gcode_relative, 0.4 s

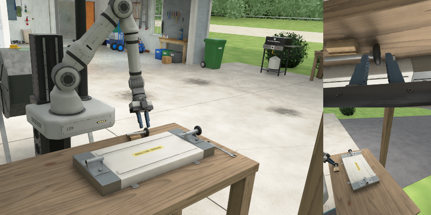R 273 295 50, 55 -16 -82, 22 97 -4, 27. Base. Camera 1263 -531 563, -69 65 -31, 67 74 6

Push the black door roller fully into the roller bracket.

G91 G1 X8.8 Y-3.4 Z-7.8 A-0.1 B0.1 C0.8 S23.9
